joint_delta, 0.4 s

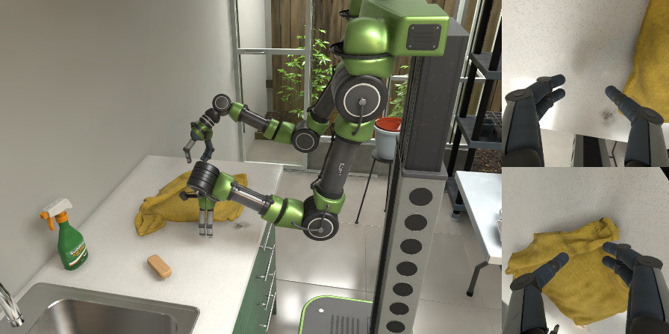R joints 2 20 94 40 -75 128, 669 -148 228, 23 15 -96, -59 -76 -26, 49, tips 0 -33 145, 12 33 146, -12 33 146. L joints 8 6 112 43 -106 107, 506 207 195, 8 0 -100, 17 -99 1, 59, tips 0 39 145, 12 -37 147, -12 -38 147. Torso joints 685. Base. Camera 104 1168 994, 22 -84 -50, -97 -23 -5

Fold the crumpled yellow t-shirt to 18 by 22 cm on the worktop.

R445558372476681581501t500501500i500500500m500500500 L500500500500500500501t500500500i500500500m500500500 B500500500
